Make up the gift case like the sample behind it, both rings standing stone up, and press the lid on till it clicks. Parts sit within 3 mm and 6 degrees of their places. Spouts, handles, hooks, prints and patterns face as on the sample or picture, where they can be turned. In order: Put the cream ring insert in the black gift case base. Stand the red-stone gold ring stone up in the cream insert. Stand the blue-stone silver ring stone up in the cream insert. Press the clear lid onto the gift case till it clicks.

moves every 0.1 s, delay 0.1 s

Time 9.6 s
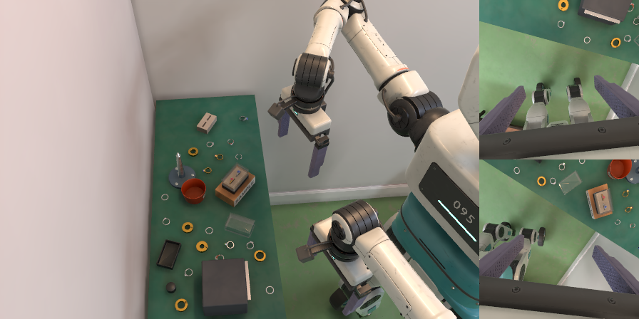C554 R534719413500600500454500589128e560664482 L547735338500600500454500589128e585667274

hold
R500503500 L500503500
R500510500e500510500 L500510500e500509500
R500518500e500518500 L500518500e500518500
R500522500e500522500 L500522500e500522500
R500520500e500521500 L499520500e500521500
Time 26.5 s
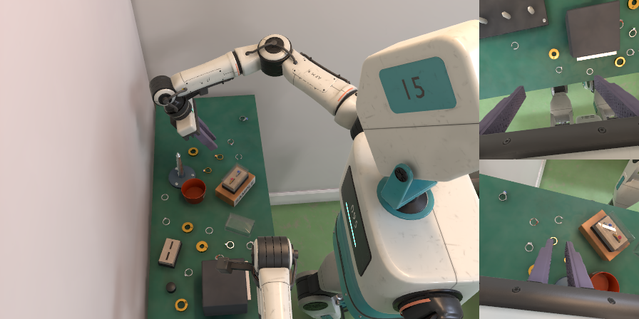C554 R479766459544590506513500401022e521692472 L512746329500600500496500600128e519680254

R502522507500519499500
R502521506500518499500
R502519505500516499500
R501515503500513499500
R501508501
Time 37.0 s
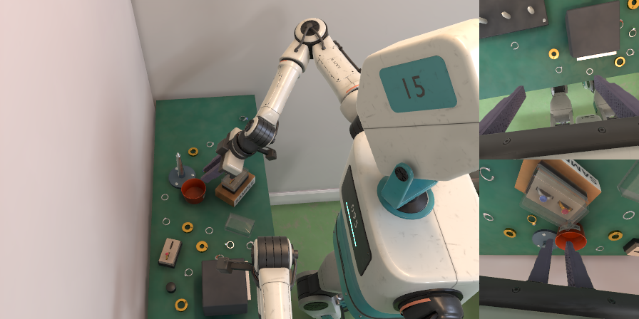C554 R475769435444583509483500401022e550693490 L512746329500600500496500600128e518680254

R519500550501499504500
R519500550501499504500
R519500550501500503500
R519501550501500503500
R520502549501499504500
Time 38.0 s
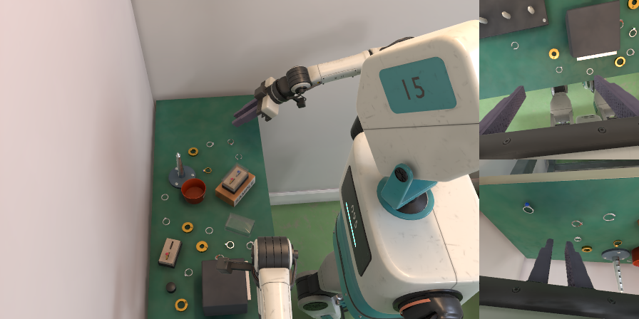C554 R496771489433574509486500401022e614702485 L512746329500600500496500600128e519680254

R513516531e503491499
R508513521501500502500
R504507510
hold
hold
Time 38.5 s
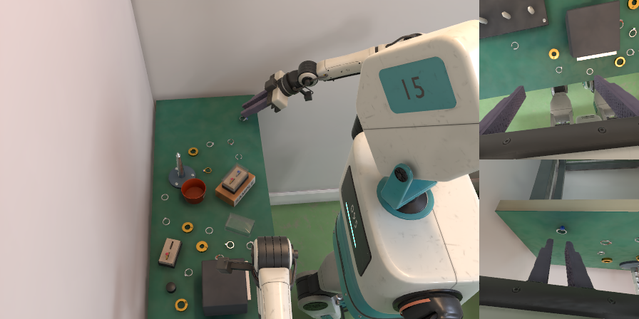C554 R502778504429570509487500401022e616699483 L512746329500600500496500600128e518680254

hold
R500506499
R500511498500499500500
R500514498
R501514499
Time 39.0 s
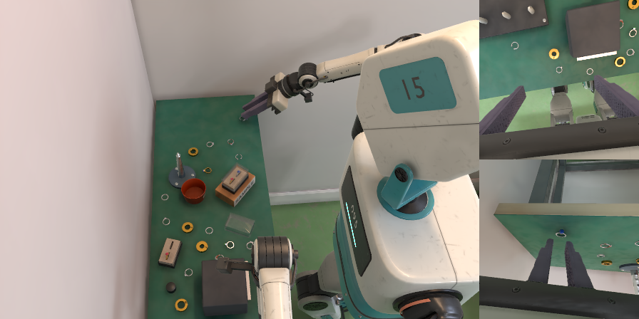C554 R502781503429570509488500401022e615699484 L512746329500600500496500600128e518680254

R501512499
R500508499
hold
hold
R500500501500500499497
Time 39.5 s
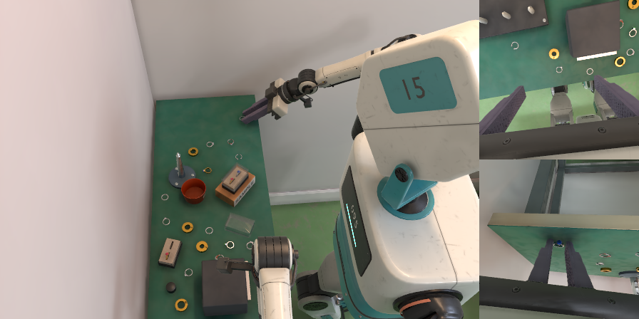C554 R502786503429570508488500401022e614701485 L512746329500600500496500600128e518680254

hold
hold
hold
hold
R499499500500500500497
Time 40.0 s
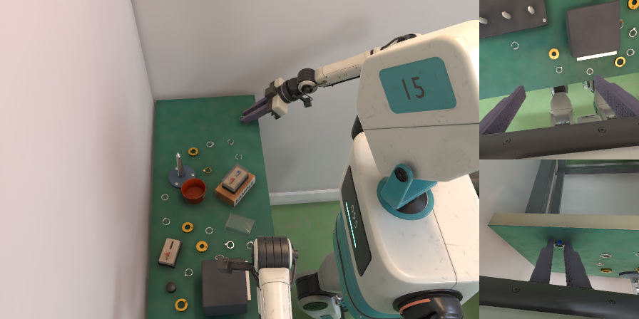C554 R502786503430571508488500401019e614700485 L512746329500600500496500600128e518680254

hold
R500500500500500500497
hold
R500500500500500500497
R500500500
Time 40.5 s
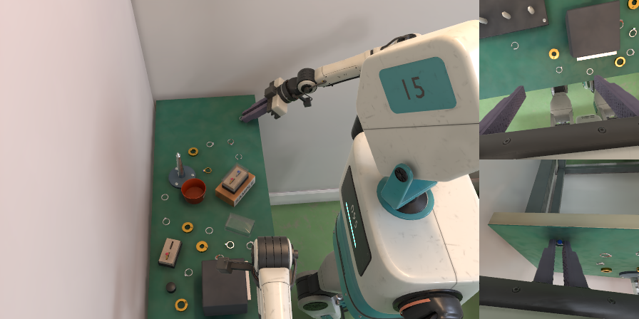C554 R502786503430571508488500401010e613700485 L512746329500600500496500600128e518680254

R500500500500500500497
hold
R500499500
R500490499
R500481498500498499500e506494497
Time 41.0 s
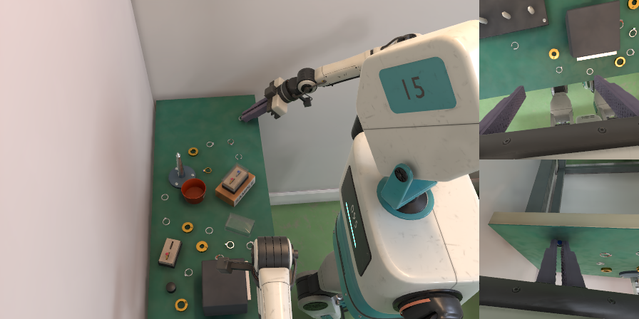C554 R502785503430571508488500401009e613700485 L512746329500600500496500600128e518680254

R498475493500493497500
R496473487500488494500
R495476482500485493500
R495480479500483493500
R495483479501483492500
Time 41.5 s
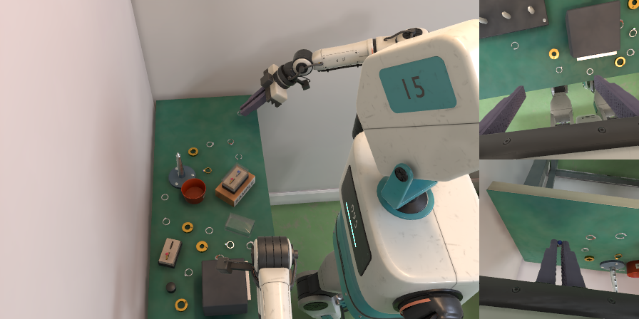C554 R501772497436577496507501400009e614696485 L512746329500600500496500600128e518680254

R494486479502483492500
R494489477502484492500e483501508
R493490476502484493500
R493491476503483493500
R493493476503483493500
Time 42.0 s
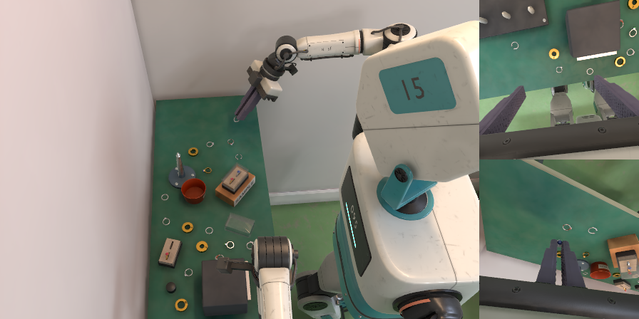C554 R497765484452586481539501408009e605695489 L512746329500600500496500600128e519680254

R493494475504484493500
R493496475505484493500
R493497475505484494500
R492498476504483494500
R492498476505483494500
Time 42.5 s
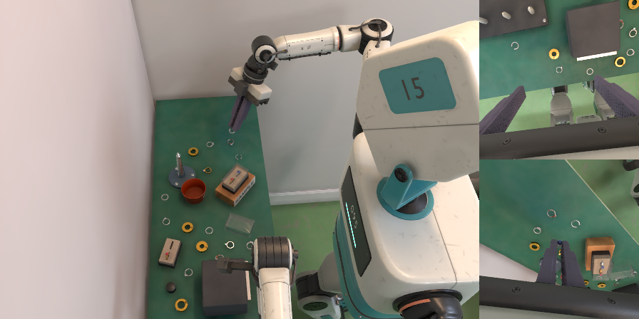C554 R494762470471593476566501425009e590695493 L512746329500600500496500600128e519680254

R492499476506484495500
R492499476506484495500
R492500476506484495500
R492500476507484496500
R492500476507483497500
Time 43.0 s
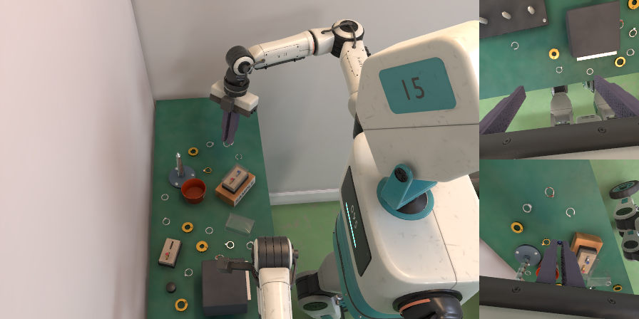C554 R489762457488597481586501449009e570696494 L512746329500600500496500600128e519680254

R491500477507483497500
R491500478507484497500e465500493
R491500477508484498500e466498491
R491500479508485499500e469498490
R495501487504490499500
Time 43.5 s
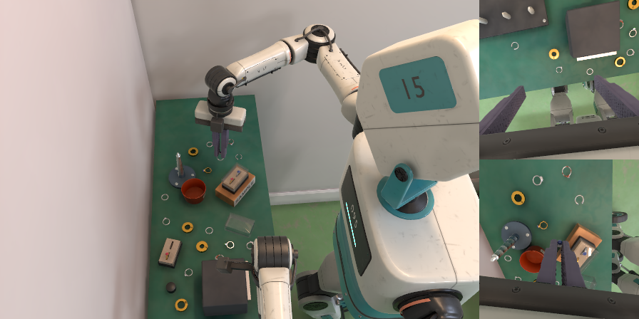C554 R484762444497600493598501479009e551697490 L512746329500600500496500600128e518680254

R498500496
R501500500
hold
hold
hold
R496500490504493500500
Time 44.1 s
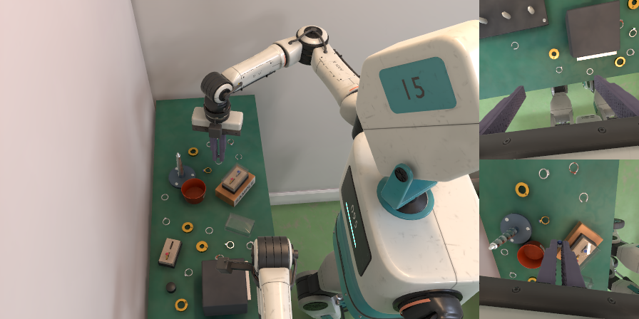C554 R483762442498600495599501485009e546697489 L512746329500600500496500600128e518680254

R491500480507486500500
R489500476508483500500
R489500477508484500500
R489500478508484501500
R489500478508483502500
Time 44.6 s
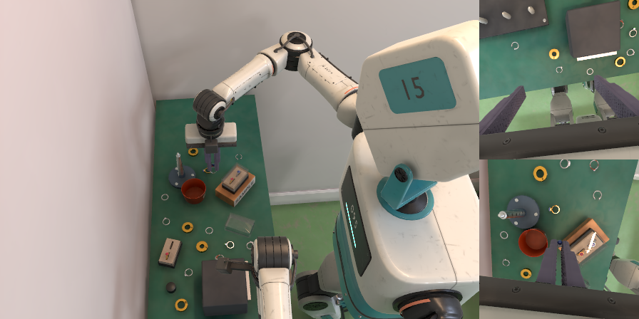C554 R479762433498600506600501508009e533697482 L512746329500600500496500600128e518680254

R489500477508483502500
R488500476508484502500
R488500477507484503500
R488501477507483504500
R488501476507483504500
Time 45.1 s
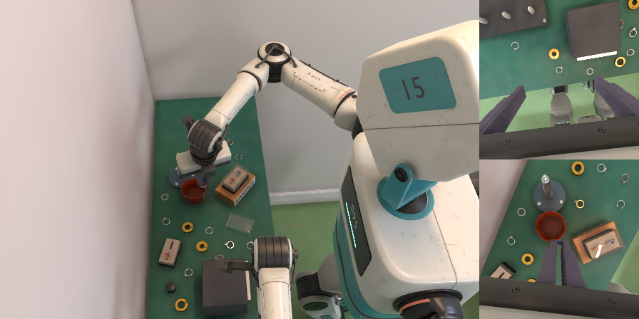C554 R473762420491598520592501540009e520696470 L512746329500600500496500600128e518680254

R488501476506484504500
R487502477506484505500
R487503476506483505500
R487504476506483505500
R487504476505484506500
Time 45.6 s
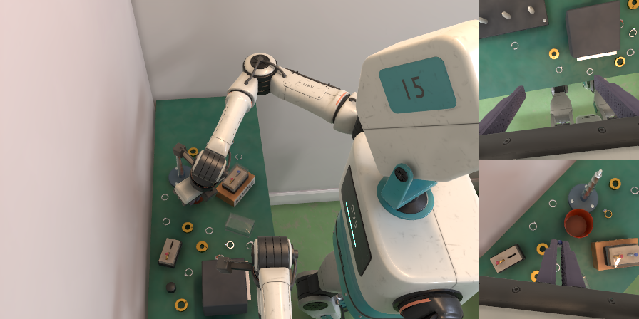C554 R466763407475593527574501567009e510696459 L512746329500600500496500600128e518680254

R488505476505484506500
R488507476505483506500
R488509476504483507500e493500486
R488510477503484507500
R489512478503484507500
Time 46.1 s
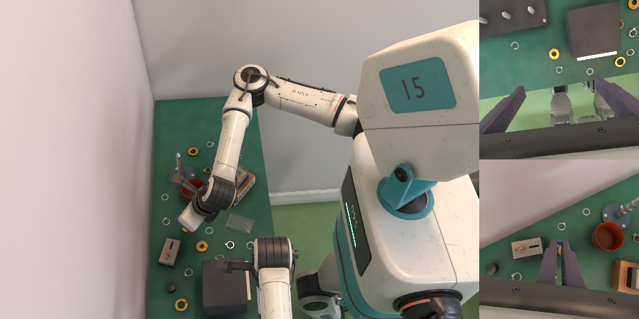C554 R459767394456586525549500587009e505697449 L512746329500600500496500600128e518680254

R490514479503484507500
R492512482502486506500
R493509487501489505500
R496505493500494503500
R499502498500498501500
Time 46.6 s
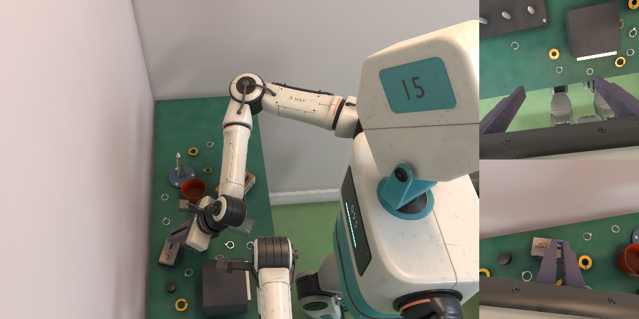C554 R453773383441579515524500597009e504700445 L512746329500600500496500600128e518680254

hold
hold
R501506500500499500500
R501511500
R500509501
